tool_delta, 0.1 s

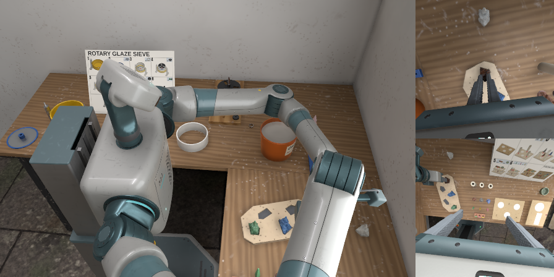R 190 698 327, 0 100 0, -14 0 -99, 128. L 332 1032 612, 0 100 0, -10 0 -99, 12. Base. Camera 1096, -3 72 69, 100 3 0

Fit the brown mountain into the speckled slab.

R500500500 L500500505500500500497 B500500500
